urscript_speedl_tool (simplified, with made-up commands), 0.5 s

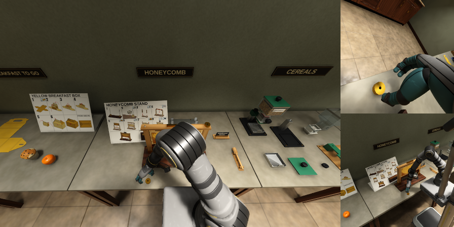R -128 714 220, 0 100 0, -86 0 -51, 49, tips 13 9 104, 20 71 105, 5 70 105. Base. Head 0 45. Camera 784, 0 71 71, 100 0 0

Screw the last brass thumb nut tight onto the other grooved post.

speedl(in_tool([-0.001, 0.001, 0.089, 0.00, 0.00, 0.00]), a=5)
rq_move(122)
set_thumb([0.000, 0.011, 0.000])
set_index([0.000, -0.009, 0.000])
set_middle([0.000, -0.008, 0.000])
set_base([0.000, 0.000, 0.000])
set_head([0.00, 0.00])
